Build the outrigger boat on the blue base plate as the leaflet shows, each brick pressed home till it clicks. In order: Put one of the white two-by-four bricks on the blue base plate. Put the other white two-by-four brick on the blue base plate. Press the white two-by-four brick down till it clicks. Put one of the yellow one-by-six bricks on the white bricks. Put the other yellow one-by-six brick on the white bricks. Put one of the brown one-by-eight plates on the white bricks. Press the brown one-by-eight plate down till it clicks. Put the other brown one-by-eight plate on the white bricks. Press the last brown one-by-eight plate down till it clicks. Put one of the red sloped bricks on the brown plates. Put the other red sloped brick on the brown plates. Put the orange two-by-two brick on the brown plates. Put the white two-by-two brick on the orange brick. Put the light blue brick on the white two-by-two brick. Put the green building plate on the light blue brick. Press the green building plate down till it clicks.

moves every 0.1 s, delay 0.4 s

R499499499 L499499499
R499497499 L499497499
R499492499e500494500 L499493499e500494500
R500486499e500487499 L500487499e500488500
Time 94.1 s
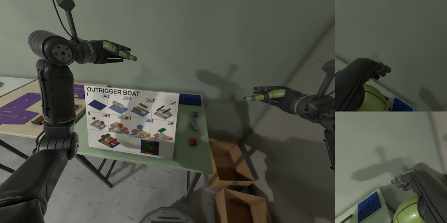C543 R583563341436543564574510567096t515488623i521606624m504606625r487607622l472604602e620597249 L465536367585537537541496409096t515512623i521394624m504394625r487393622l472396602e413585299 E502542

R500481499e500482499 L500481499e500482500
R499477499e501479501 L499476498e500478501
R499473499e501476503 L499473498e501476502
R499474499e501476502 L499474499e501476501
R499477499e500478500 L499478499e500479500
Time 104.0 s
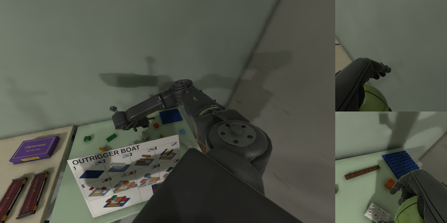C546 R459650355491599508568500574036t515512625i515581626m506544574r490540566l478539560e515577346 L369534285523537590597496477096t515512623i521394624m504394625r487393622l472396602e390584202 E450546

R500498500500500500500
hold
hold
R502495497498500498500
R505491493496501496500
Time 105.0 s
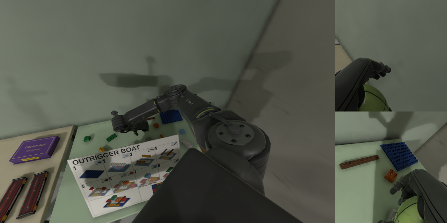C546 R461654353498600501571500571036t515512625i515581626m506544574r490540566l478539560e513578345 L369534285523537590597496477096t515512623i521394624m504394625r487393622l472396602e391584202 E450546

R508508491494502495500e492499498
R503506496496501497500e494501498
Re497501499
hold
hold
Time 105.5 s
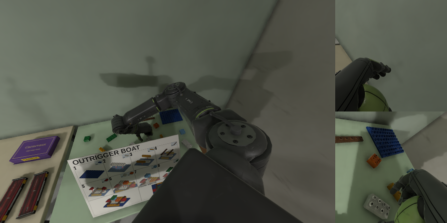C546 R469655342513598486574500568036t515512625i515581626m506544574r490540566l478539560e511576345 L369535285523537590597496477096t515512623i521394624m504394625r487393622l472396602e391584202 E450546

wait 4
R502498499
hold
hold
R504510502500498500500t500503500i500498500
R506520503499497500500t500506500i500495500
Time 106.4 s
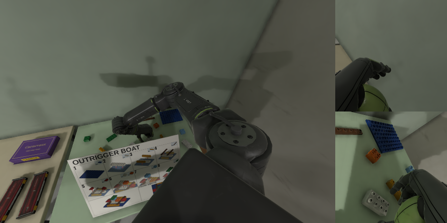C546 R470656342515598484574500567036t515512625i515581626m506544574r490540566l478539560e511576345 L369534285523537590597496477096t515512623i521394624m504394625r487393622l472396602e391584202 E450546

R506522502
R504518501500499500500t500505500i500495500
R502512501t500504500i500495500
R501506499t500504500i500495500
R500502499t500504500i500495500
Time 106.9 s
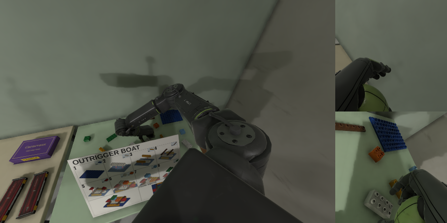C546 R471663343515597483572501569029t515516625i515577626m506544574r490540566l478539560e511579344 L369534285523537590597496477096t515512623i521394624m504394625r487393622l472396602e390584202 E450546

Rt500505500i500495500
Rt500505500i500494500
Rt499505500i499494500
Rt500506500i500494500
Rt500506498i501494498m500500499r500500499l501500499
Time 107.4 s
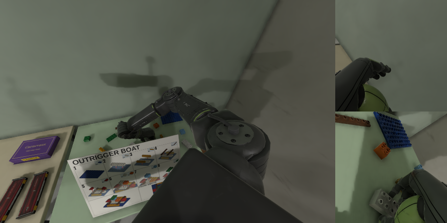C546 R472667343515597484572500569020t516522625i515571626m506543574r490540566l478539560e510581343 L369534285523537590597496477096t515512623i521394624m504394625r487393622l472396602e391584202 E450546

Rt501512496i502488496m500500497r500500497l501500497
Rt501517495i502483495
Ri502484495m500500497r500500497l501500497
R501498499m500500497r500500497l501500497
R501494499m500500497r500500497
R501489500m500500497r500500497l500500498
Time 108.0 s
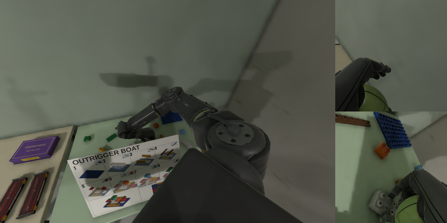C546 R472667343515597484572500569015t515525624i515567625m506544573r490540565l479539558e510581343 L369534285523537590597496477096t515512623i521394624m504394625r487393622l472396602e391584202 E450546

R500483500t502517496m500500497r500500497l500500498
R500480499
R501486499m500500497r500501497l500501498
R501494500
Rm500500497
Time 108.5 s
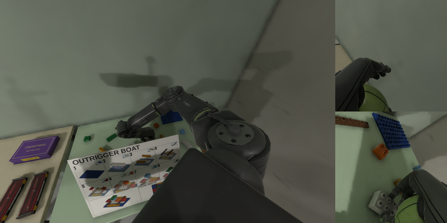C546 R472664343515597484572500569015t515525624i515566625m506544568r490540560l479539554e511579344 L369534285523537590597496477096t515512623i521394624m504394625r487393622l472396602e391584202 E450546

hold
R501498500500498500500m500501498r500501499l500501499
R504494505500493500500
R508489513500487500500
R514487527500481500500r499502499l500501500
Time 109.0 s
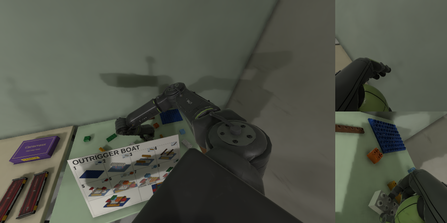C546 R472659343515597484572500569015t515525624i515566625m506544564r490541557l479540552e512577345 L369534285523537590597496477096t515512623i521394624m504394625r487393622l472396602e390584202 E450546

R519488539500478500500
R523491545500478499500
R524494546500478499500
R524496547500478500500
R523498547500478500500
